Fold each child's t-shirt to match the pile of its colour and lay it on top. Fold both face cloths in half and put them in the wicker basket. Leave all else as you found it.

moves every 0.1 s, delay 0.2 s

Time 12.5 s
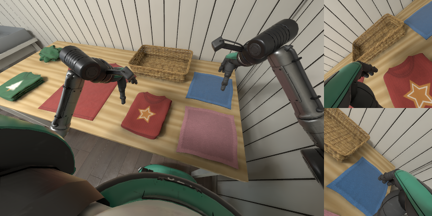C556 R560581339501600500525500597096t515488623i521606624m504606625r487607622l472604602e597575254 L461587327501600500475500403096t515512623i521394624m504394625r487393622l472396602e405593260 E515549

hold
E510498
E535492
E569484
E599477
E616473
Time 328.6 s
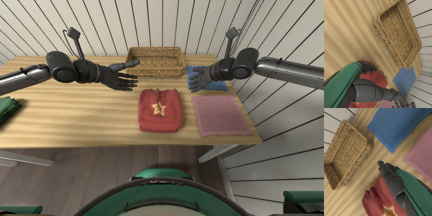C555 R519578341409532525541576551030t555604574i527644597m504654602r482645597l460623585e618538263 L473572336595519527531420448094t530501626i521393624m504391625r487388620l470391599e374542251 E500549

Rt503498501i499498502m500499501
Rt519481512i498490510m500493507r500498502l500499501 Lr500501500
Rt521452530i496478519m500481515r502490510l502497504
Rt500424544i495469522m500467519r503482516l505493509
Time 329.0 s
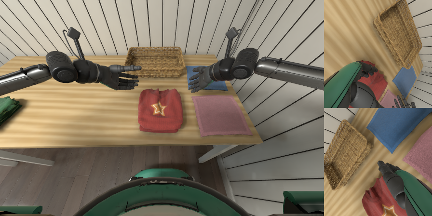C555 R519578341409532525541576551030t557603575i526642599m504653602r482645597l460623585e618538263 L473572336595519527531420448096t516512623i521394624m504393625r487393622l472397603e374542251 E500549

Rt457411539i496478515m500468515r504472519l509487513
Rt446430521i498484508m500473508l509485513
Rt458460504i499492503r502484507l506490508
Rt482481497r501490503
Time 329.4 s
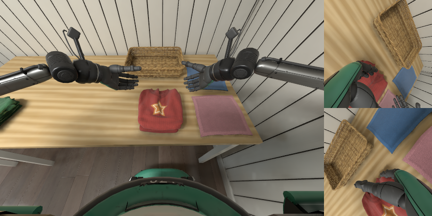C555 R519578341409532525541576551084t550516625i521613621m504617623r486621617l467613596e618538263 L473572336595519527531420448096t515512623i521394624m504393625r487393622l472397603e374542251 E500549

Rt489492498l502498502
R502500500501498499500t493498499i500502499m500498500r500495501l501498501 L502500500501502502500t500499501i500501501m500501500r500501500l500499500
R506501500503495496500l501498501 L505500500503505505500
R511501500504493494500i501502499m500498500r500498500 L509501501504506507500t500498501i500501501m500502500r500502500
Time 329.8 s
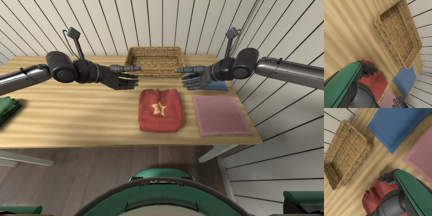C555 R519578341409533525541575551096t518489623i520602625m504607625r487608621l472605602e618538262 L473572336595519526531420448096t515512623i521394624m504393625r487393622l472397603e375542252 E500549

R514501499504493493500 L512501501504506508500
R515502499504493493500t500501500i500502499m500498500r500498500l499501499 L514502501504506508500t500498501i500503501m500501500r500502500l500501501
R516502499504493493500t500501501i500503499 L515502500504507508500i500501500m500502500e508499516
R518502498504493493500t500502501i500503499m500498500r500498500 L516503500504507508500t500496501m500501500r500502500l500502501
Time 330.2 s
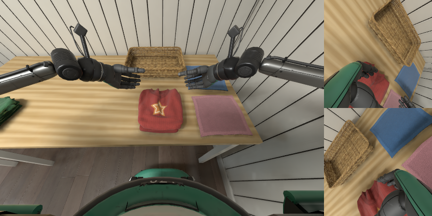C555 R524579341410539518542569559096t515489623i521600626m504605625r487605621l473601604e619537259 L478573336594528519534427441096t515510624i521397625m504395625r488396622l472396602e377543257 E500549

R520502498504493493500l500502499 L517503500504507508500t500492502i500499500m500502500r500501500
R522503498504493493500t500504501i500504499r500498500l500502499 L519503500504506508500t499499500i500497499m500501500r500502500l500501501
R522503498504493493500t500508502i500502500m500498501 L520503501504506508500t500495501i500499500m500502500r500501500
R522503498504493493500t500502500i500502499m500497500r500498500l499500500 L520504500504507508500t500502499i500499500m500502500r500502500
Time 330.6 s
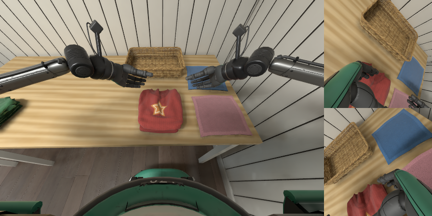C555 R532581340413548511542561568095t515491624i521599626m504603625r487603621l473599605e622537254 L485575336592538511535435433091t515505625i521400626m504397625r488397622l473400605e381543265 E500549

R523503498504493493500t500502500m500498500 L521504500504507507500t500499500i500502500m500501500
R524503498504493493500t500507501i500497501m500497500r500498500 L522503500504506507500t500494501i500505501m500502500r500502500l500501501
R524504498504493493500t500501500i500499500m500499500l500501500 L522504500504506508500t500500499i500501499m500503500
R525504498504493493500t500504501i500496501m500498500r500498500l500501500 L522505500504507508500t500501499m500503500r500502500l500502501e517497519
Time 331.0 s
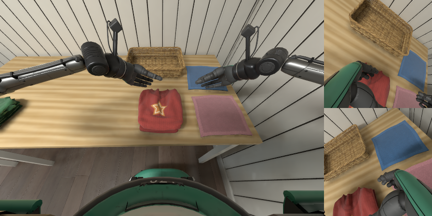C555 R543583339417556505540552576090t515496625i521601625m504600625r487601621l472598606e624536249 L493578336588548505535443426089t515504625i521402626m504399625r488399622l472400604e387545273 E500549

R524504497504492493500t500496499i500500499 L522505500504507508500m500502500
R524505497504492493500t500498499i500501500r500498500l500499501 L523505499504506508500t499500500m500502500r500502500l500501500
R524505497504493493500t500504500i500498500m500498500r500498500 L523505499504506508500t500499500
R523505497504493493500t500499499i500499499m500498500r500498500l500499500 L523505499504507507500t500498500m500502500r500502500
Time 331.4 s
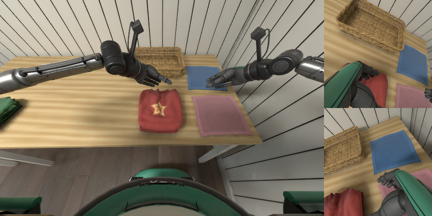C555 R553585338423564499536543583085t515498625i521598626m504598625r488599621l472598606e625536243 L503580336581558500534452419086t515504624i521405627m504402625r488401622l473403606e395544281 E500549

R522505497504493493500t500500499i500497499r500498500 L522506499504506507500t500493501i500494499l499498499
R521505497504493493500r500498500l500499501 L521506499505506508500t500498500i500493498m500502500r500502500l499498499
R520505496504493493500t500506501i500498501m500497500 L521506499505507508500i500497498m500502500e522495514
R519505496504493493500t500502500i500497500r500498500l500498501 L521506499504507508500t500501499i500502499m500503500r500502500l499498499
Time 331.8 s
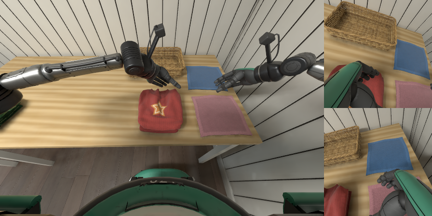C555 R564588336431572496531535589083t515498624i521596625m504596625r488596621l472597606e626536239 L512583335574567496531461413082t515500625i521402627m504404625r488403621l473407608e405544288 E500549

R518506497504493493500t500504500i500497500m500499500 L519506499504506508500i500504500m500502500r500502500
R516506497504493493500t500507500i500495500m500499500r500498500l500498501 L519507498504506508500t500499500i500505500m500502500r500502500l499498499
R515507496504493493500t500501500i500499500 L519508497504506507500t500497500i500501500m500501500
R515508496504493493500i500499500m500497500r500498500 L519509497504507507500t500491501i500503501m500502500r500502500l499498499
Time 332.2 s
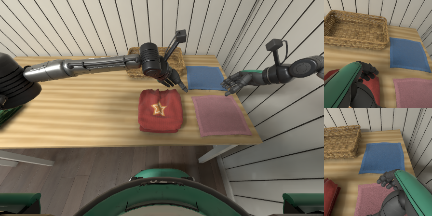C555 R572590335439579493524526594076t515503624i521593625m504594625r488594621l472595607e626536236 L521586335565576494526470408080t515500624i521403625m504407625r488406621l473408608e414542293 E500549

R515510496504493493500t500497500 L519511497504507508500t500499500i500502500
R515511496504493493500t500501500m499500500r500498500l500498501 L520513496504506508500t500500501i500504500m500502500r500502500l499498499e524497508
R515512496504493493500t499500500i500499500m500499500 L521514495505506508500t500502500
R515513495504493493500t500501500m500499500r500498500 L520515494504507507500i501500500r500502500l500498499
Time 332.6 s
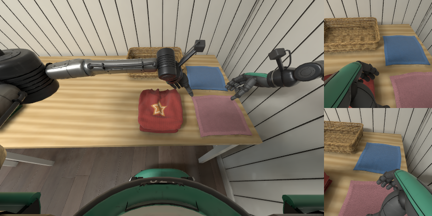C555 R579595333449586492516518597074t515503625i521591625m504591625r488592621l472594608e627536233 L529591333555583492519478404073t515495625i521407626m504408625r488408621l473410609e424542297 E500549

R514513495504493493500t500506500i500496500m500497500 L520515494504507507500t500494500i500501500m500501500
R513514495504492493500t501500500i501500500m500499500r500498500l501499500 L520516494504506508500t500500499i500501500m500502500r500502500l500498500
R513515495504493493500t500506500i500496500m500498500 L520517493504506508500t500497500
R514515495504493493500t500499500i500499500m500498500r500498500l500499500 L519517494504507508500t500490500i500506500m500504500r500502500l499499500
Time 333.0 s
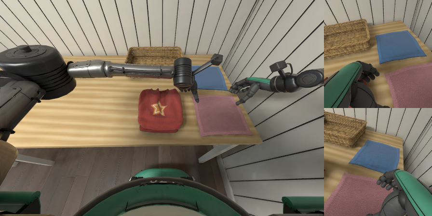C555 R586600331459591492506511599068t515507625i521589625m504590625r488590621l472592608e627535231 L538598331544589493511486402070t515494625i521409626m504410625r488410621l473411609e436543299 E500549

R513514495504493493500t500503500i500498500m500499500 L518516494505507508500t500499500i500504500m500502500e526500500
R511513495504493493500t500499500i500499500m500498500r500498500l500498501 L518515494505506507500t500500499i500499500r499502500l500501500e526499499
R510512496504493493500t500502500i500498500m500499500 L517514494504506507500t500504500i500501500m500501500
R510512496504493493500t500507500i500496500m500498500r500498500l500498501 L515514494504507508500t500501500i500502500m500502500r500502500l500501500
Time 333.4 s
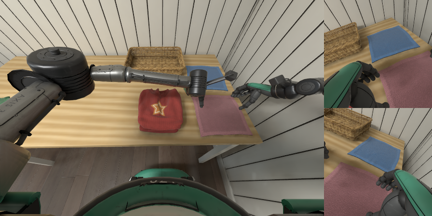C555 R592607329469595494496505600065t515508625i521587625m504588625r488588621l472590608e627535229 L545606329532595495502494400062t515490625i521413626m504413625r488412621l472410609e447543299 E500549

R509511496504493494500t500501500i500499500m500499500 L513512495504507508500l500501500e519511496
R508509497504493494500t500505500i500497500m500497500r500498500l500498500 L512511496504506507500t500499500i500502500m500502500r500502500l500502500e516517495
R506507497504493493500t500497500i500501500l500501499 L511509496504506507500t500496500i500501500m500501500e515516494
R504505497503494494500i500501500 L507505497504505506500t500499500e511511495
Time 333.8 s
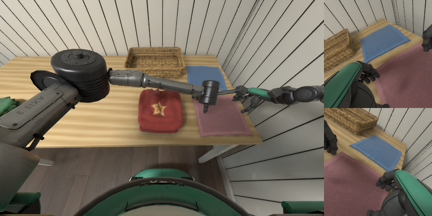C555 R596612328479598497486500599059t515511625i521584625m504587625r488586621l472588609e627535229 L551612327521598498493499400063t515492624i521414626m504415625r488414621l473412609e456548297 E500549

Ri500501500l500499500 L503502499t500497500i500501500m500501500
Rl500498500 Lt500501500
hold
hold
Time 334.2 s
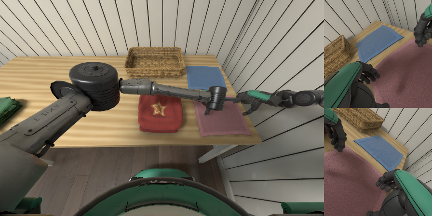C555 R598614327486599500479497598061t515509625i521585625m504585625r488585621l472588609e627535228 L554614326514599501487503401059t515490624i521415626m504416625r487415621l473413609e459551296 E500549

hold
R499504500 L500504499m500499500
R499508500 L499509498e499511497
R499512500 L499513497e498519495
R499514500 L499514497e498521494
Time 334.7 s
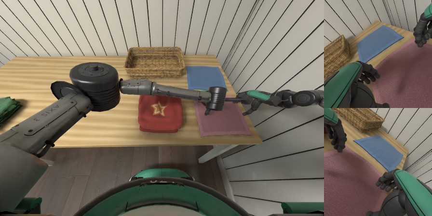C555 R598616327486599499479498598061t515509625i521585625m504584625r488585621l472587609e627536229 L554615326514599501487503401060t515491624i521416626m504416625r487415621l473413609e459553296 E500549

R499514499 L500514498e499518495
R499511500 L500512498e500514495
R500509500 L500509498e500512495
R500506500 L499506500500500500500e499510496
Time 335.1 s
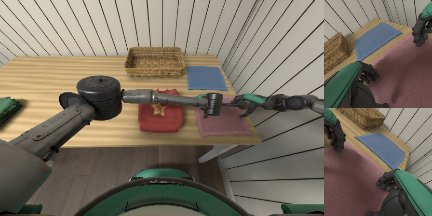C555 R597621327486599499479498598061t515509625i521585625m504584625r488585621l472587609e627537231 L554621325514599501487503401060t515491624i521416626m504415625r487415621l473413609e458560293 E500549

R499506499 L499506500e499509496
R500505499 L500505500e500509496
R500506499 L500504500e500509496
R500507499 L500505500e499509496
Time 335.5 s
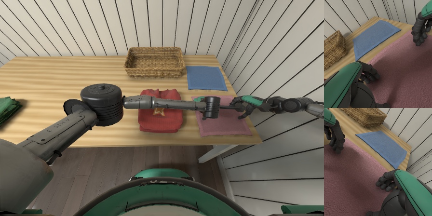C555 R597624328486599500479497598061t515509625i521585625m504584625r488585621l472587609e627537232 L554624325514599501487503401060t515491624i521416626m504415625r487415621l473413609e458564292 E500549

L500505500m500501500
Rt500501500
L500505500
Rm500501501
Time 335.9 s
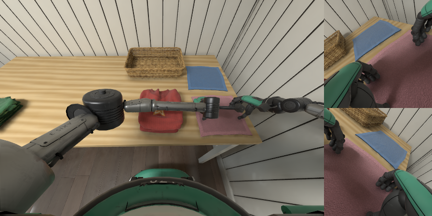C555 R598624328486599500479497598061t515509624i521585625m504584625r488585621l472587609e627538233 L554624325514599501487503401060t515490624i521416626m504415625r487415621l473413609e459566291 E500549

Rm500500501r500498500l500499500 Lr500502500l500502500
R500505499t500505500i500498500m500499500r500494500l500494500 L500504500t500495500i500502500r500506500l500505500
R500504499t500511500i500495500m500497500 L500503500t500489500i500505500m500503500e499507497
Rt501520498i500490499m500495499 Lt501481498i500509499m500505500l500503500
Rt502529495i500486498m500492499r500497500l500498500 Lt502472495i500514498m500509499r500503500l500502500
Rt502527494i500485498m500490499r500495500l500496500 Lt501476494i500513498m500510499r500505500l500505500
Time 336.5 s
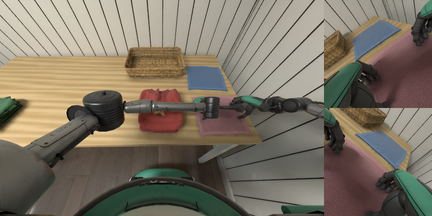C555 R598624328486599499479498598051t515516624i521580625m504582625r488580621l472581609e627537233 L554624325514599501487503401049t516482624i521421625m504417625r487420621l473418609e458568290 E500549

Rt501513497i500490499m500490500r500492500l500493500 Lt500490498i500508499m500509499r500508500l500508500
R501502498500500500500t499500501i500496500r500491500l500491500 Lt499501501i500503500m500507500r500509500l500509500
R501502498t499495503m500495501r500492500l500493500 Lt499506503r500508500l500507500
Rt499492503i500502501m500498501r500497500l500498500 L499502499500500500500t499508503i500498501m500502501r500503500l500502500
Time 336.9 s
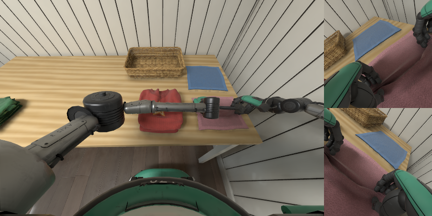C555 R597624328486599500479497598016t517538620i521566624m504572624r488572621l472574609e627537232 L554624325514599501487503401018t516463620i521433624m505427624r487427621l473426609e458568290 E500549

R501503499t499489503i500505502m500500501r500502500l500502500 Lt499511502i500496501m499500501r500499500l500498500
R501503499500500500500t499487502i500506501m500502501r499504500l500505500 Lt499513502i500495501m499499501r500496500l500496500
Rt499491502i500503501m499500501r499502500l500502500 Lt499509502i500498501m499501501r500498500l500498500
Rt499492501 Lt500506502
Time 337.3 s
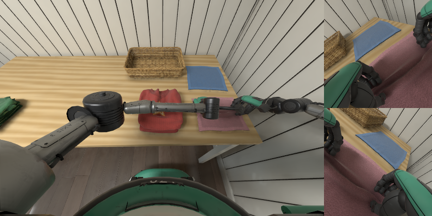C555 R597624328486599501479496598027t516528624i521570625m505571625r488571621l472573609e627537232 L554624325515599502487504401029t515473623i521429625m504428625r487429621l472427609e458568290 E500549

Rt499497501i500498500m499498501r500498500l500497500 Lt500501501i500502500m500502500r500502500l500503500
Rt500502500m500499500r500494500l501494500 L499503500500500501500t500496500r500506500l500506500
Rt500509498i500495499m500498499 Lt501488497i500506499m500504499r500506500l500506500
Rt501518496i500492498m500496499 Lt502479494i500511498m500506499
R501504499500501500500t502525492i500488497m500494498r500498500l500498500 Lt503473490i500515496m500508498r500503500l500502500
